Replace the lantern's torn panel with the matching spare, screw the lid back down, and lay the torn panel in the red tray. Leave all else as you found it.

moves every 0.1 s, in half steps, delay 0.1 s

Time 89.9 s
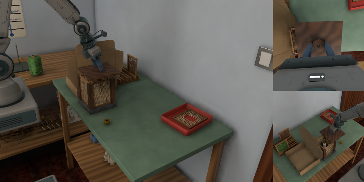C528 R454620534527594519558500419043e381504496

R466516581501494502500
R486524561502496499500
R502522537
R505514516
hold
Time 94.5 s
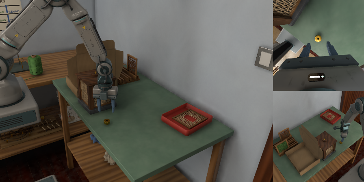C528 R466665501501600501599499490056e424527494

hold
R500500500500500500500
hold
R501502502
R501516502
R501534502
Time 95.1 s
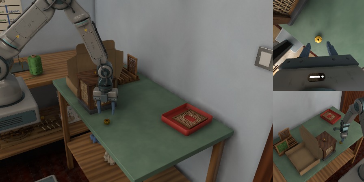C528 R466667501500600500600500490056e426530495

R501550502
R500560500
R500552500
R500538500
R500518500
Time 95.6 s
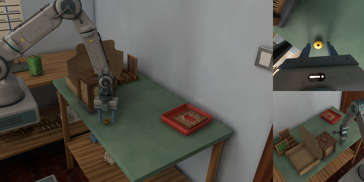C528 R467680502500600500600500491056e434539496

R500506500
hold
R500500500500500500460
R500500500500500500460
R500500500500500500460
R499500498500500500490
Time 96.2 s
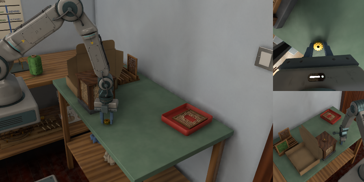C528 R467682502500600500600500491031e435541496

R499500498500500500490
R500500500500500500490
hold
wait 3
R500476500500498500500
R498452501499494498500
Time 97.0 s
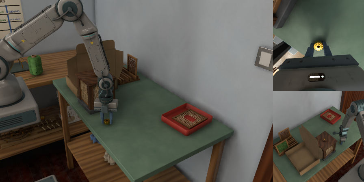C528 R467682502500600500600500491031e435541496

R499436503500484493500
R499434506501472490500
R501436509501466487500
R500438512502466485500
R499438517502468480500
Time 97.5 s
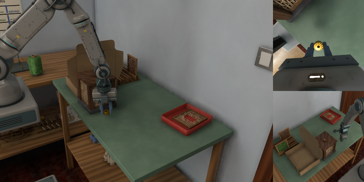C528 R466666503507600501599493509031e425529494

R498440520501468478500
R496442524499466479500
R494442528498466482500
R491442531498466485500
R487442536497466488500
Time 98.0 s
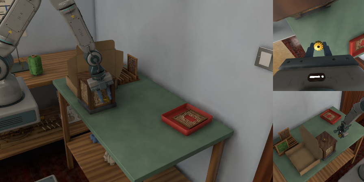C528 R466650509524597506589476539031e411517492

R486444542496464490500
R482446547494462494500
R480450548491462501500
R479456549490464506500e472486497
R477462550490466511500
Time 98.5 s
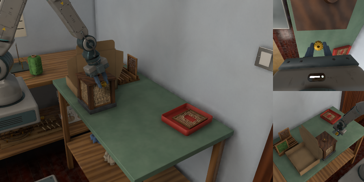C528 R462636520527596510569473568031e399509490

R476466553490466514500
R476470548488466515500
R474472549489466516500
R474474552489466516500
R474478552491466515500
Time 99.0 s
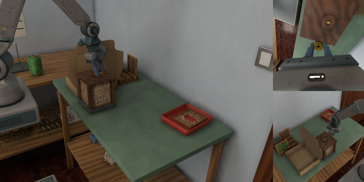C528 R455627533512599506546489588031e397509491

R475480554491468513500
R475482551492470510500
R479486546494476506500
R485490536499484503500
R491496520501492502500
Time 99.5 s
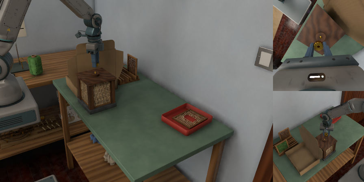C528 R449622547501600500520500598031e400511495

hold
hold
hold
hold
hold
R502514499
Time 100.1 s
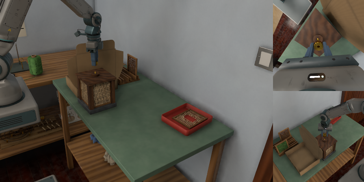C528 R448621549500600500516500599031e400511496

R499530498
R499538498
R500534500
R500526500
R500520500
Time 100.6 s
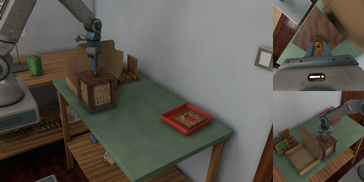C528 R448629549500600500517500599031e404513498

R499516498
R499514498500506500500
R502508499500536500500
R502504499500570500500
R502504499500594500500
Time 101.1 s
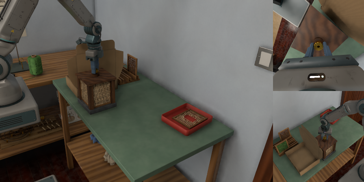C528 R448632549500600500534500594031e405515500

R502504499499606503500
R502504499499612503500
R502504499500612500500
R502504499500612500500
R502504499501614502500
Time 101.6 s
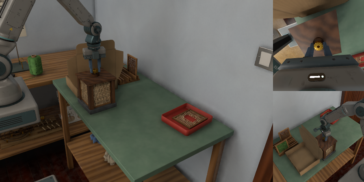C528 R448632549500600500597500525031e401514505

R502504499501614502500
R502504499499614503500
R501504497499614503500
R502504496501614502500
R502504496501612502500
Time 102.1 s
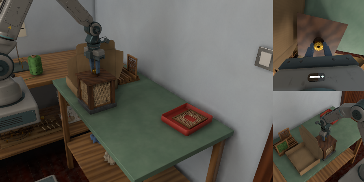C528 R448632549500600500570500429031e396513511

R502504496501612502500
R502504496501614502500
R502504496501612502500
R502504496501604502500
R502504496501588502500
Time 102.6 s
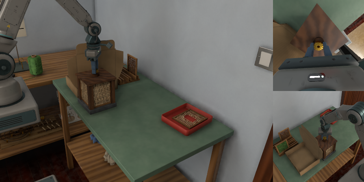C528 R448632549500600500477500403031e391514517

R502504496501554502500
hold
R502504496500504500500
hold
hold
R502504496500500500511
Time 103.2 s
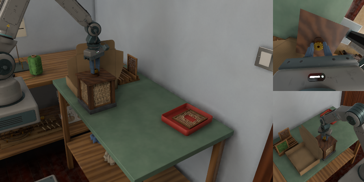C528 R448632549500600500447500415031e390514520

hold
hold
hold
R498498501500494500500
R500500500500464500500
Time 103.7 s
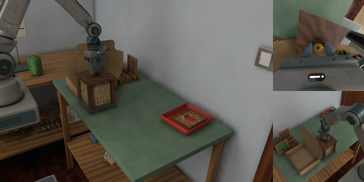C528 R448633549500600500447500415042e390515520

R500500500500430500500
R500500500499406498500
R500500500499396498500e511498484
R500500500500390500500
R500498500500388500500
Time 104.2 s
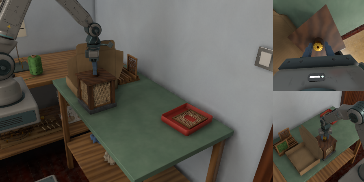C528 R448633549500600500519500402042e393514516

R502498499500388500500
R500500500500390500500
R500500500502390499500
R500500500501388497500
R500500500499388498500
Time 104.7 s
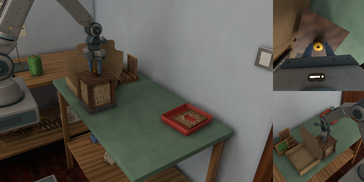C528 R448633549500600500594500466042e397514510

R500500500499390498500
R500500500500390500500
R500500500500388500500
R500500500500388500500
R500500500500390500500
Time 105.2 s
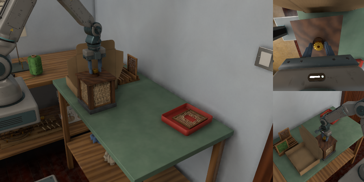C528 R448633549500600500577500564042e402514504

R500500500502390499500
R500500500502390499500
R500500500501398497500e514502484
R500500500499414498500
R498500501500448500500
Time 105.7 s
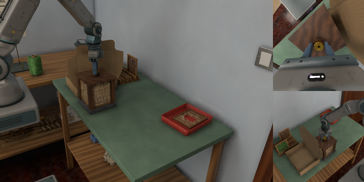C528 R448633549500600500489500599042e407515498

hold
hold
R500500500500500500460
R500500500500500500460
R501500497500502500469
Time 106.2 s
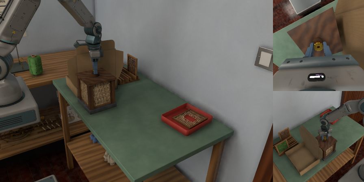C528 R448633549500600500474500597031e409516497

hold
R499500498500506500500
R499500498500536500500
R500500500500570500500
R500500500501594502500
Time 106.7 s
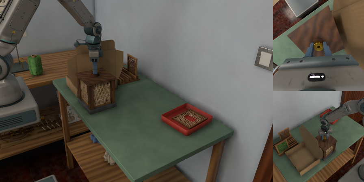C528 R448633549500600500492500600031e408515497

R500500500501606502500
R502500499499610503500
R502500499499612503500
R502500499500612500500
R502500499498612501500
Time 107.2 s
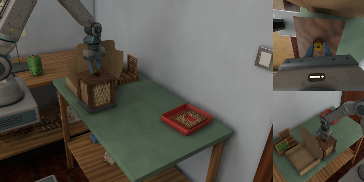C528 R448633549500600500579500561031e403514503

R502500499498612501500
R502500499500610500500
R502500499500610500500
R502500499501612502500
R502500499501612502500
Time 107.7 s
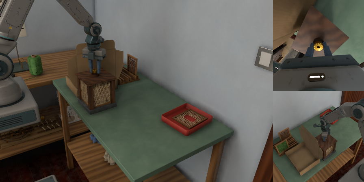C528 R448633549500600500593500463031e398513509

R503500501499612503500
R503500501499612503500
R503500501501612502500
R503500501502610499500
R503500501502608499500
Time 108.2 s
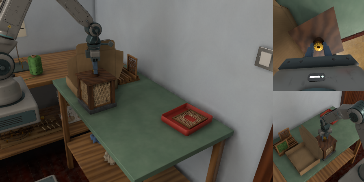C528 R448633549500600499515499401031e394514516

R503500501501602502500
R503500501500588500500
R503500501502552499500
hold
hold
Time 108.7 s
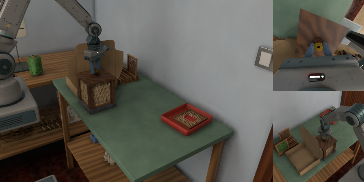C528 R448633549500600500447500415031e390515521

R503500501502500499511
hold
hold
R500500500500498500500
R498500501500492500500
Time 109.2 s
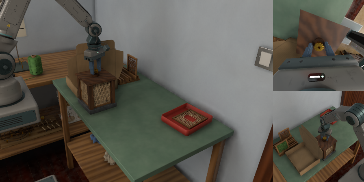C528 R448633549500600500446500416042e390515520

R500500500500464500500
R499500498499430498500
R499500498499406498500
R500500500500394500500
R500500500500390500500
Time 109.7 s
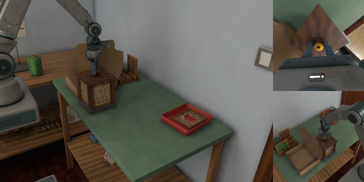C528 R448633549500600500499500400042e392514518

R500500500500388500500
R499500498499388498500
R500498500499388498500
R500498500500390500500
R500500500500390500500e513500483
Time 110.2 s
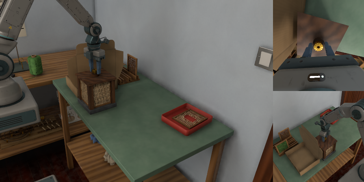C528 R448633549500600500585500448042e397514511

R500500500500388500500
R498500501500388500500
R501500497502390499500
R501500497502390499500
R500500500499388498500
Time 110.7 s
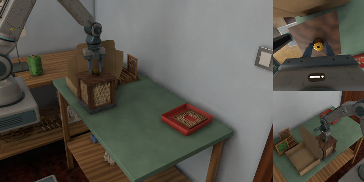C528 R448633549500600500589500547042e401514506

R500500500499388498500
R500500500500390500500
R499500498502392499500
R500498500502398499500
R500498500500414500500
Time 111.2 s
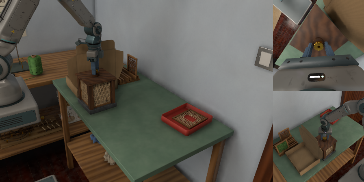C528 R448633549500600500506500600042e407515499

R500500500500448500500
hold
hold
R500500500500500500460
R500500500500500500460
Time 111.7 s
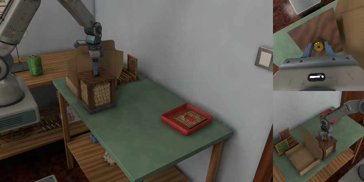C528 R448633549500600500475500597041e409516496

R501500497500500500469
hold
R502500499500506500500
R502500499500538500500
R502500499500572500500
R500500500500594500500
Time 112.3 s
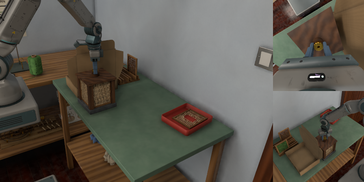C528 R448633549500600500485500599031e408516497

R502500499500606500500
R502500499501610502500
R502500499501612502500
R502500499501612502500
R502500499498612501500
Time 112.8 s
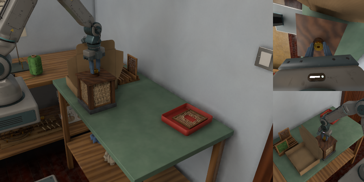C528 R448633549500600500572500569031e403514503

R502500499498612501500
R502500499499612503500
R502500499501610502500
R502500499501610502500
R502500499501612502500
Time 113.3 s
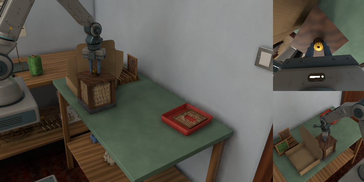C528 R448633549500600500596500473031e398514509

R503500501501612502500
R503500501501612502500
R503500501501612502500
R503500501501612502500e480504529
R503500501501610502500
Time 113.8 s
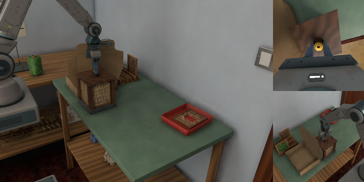C528 R448633549500600500526500403031e394514515

R503500501501600502500
R503500501500586500500
R503500501500552500500
hold
hold
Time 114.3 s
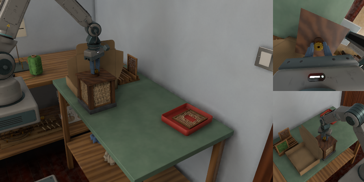C528 R448633549500600500448500415031e389515521

hold
R503500501500500500511
hold
hold
R500500500500498500500
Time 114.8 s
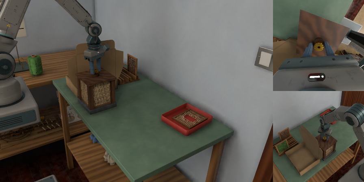C528 R448633549500600500446500416042e389515521

R498500501500480500500
R500500500500446500500
R499500498500416500500
R499500498500398500500
R499500498500390500500
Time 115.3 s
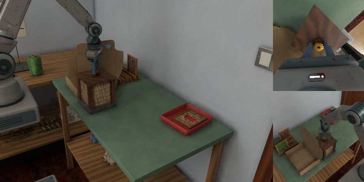C528 R448633549500600500488500401042e391514519

R500500500500388500500
R500500500501390497500
R500500500501390497500
R500498500500388500500
R500498500500388500500
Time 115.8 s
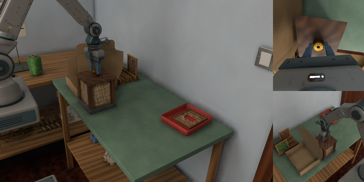C528 R448633549500600500579500439042e396514512

R500500500500390500500
R499500498499390498500
R500500500499388498500
R500500500500388500500
R500500500500390500500
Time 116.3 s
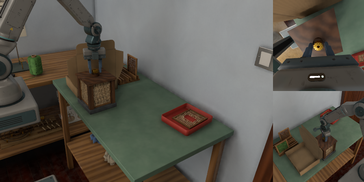C528 R448633549500600500593500538042e401514506

R499500498502390499500
R499500498502388499500e513502480
R500500500499388498500
R500500500499394498500
R500500500500404500500
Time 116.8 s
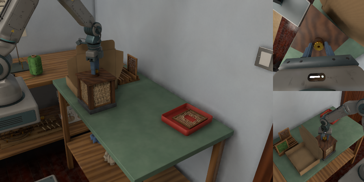C528 R448633549500600500515500599042e406515500

R499498498502430499500
R500500500502468499500
R500500500500492500500
hold
R500500500500500500460
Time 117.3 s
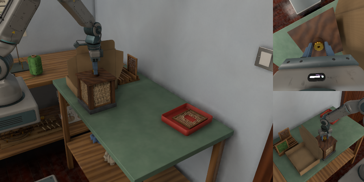C528 R448633549500600500474500597042e408516497

R500500500500502500460
R500500500500502500460
hold
R502500499500518500500
R502500499500554500500
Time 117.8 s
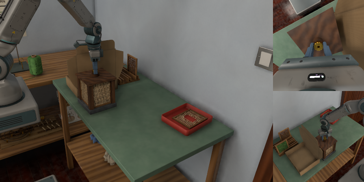C528 R448633549500600500476500597031e408516497

R500500500501584502500
R500500500501602502500
R500500500501610502500
R502500499501610502500
R502500499501610502500
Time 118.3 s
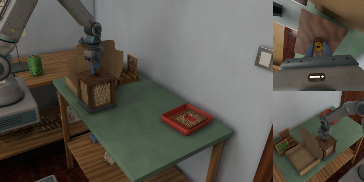C528 R448633549500600500557500582031e404514502

R502500499499612503500
R502500499498612501500
R502500499498612501500
R502500499500612500500
R502500499501610502500
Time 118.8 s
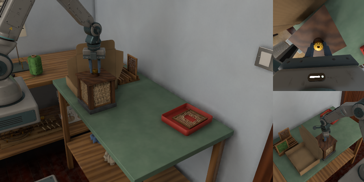C528 R448633549500600500600500493031e399514508

R502500499501610502500
R503500501501612502500
R503500501501612502500
R503500501501612502500
R503500501501610502500
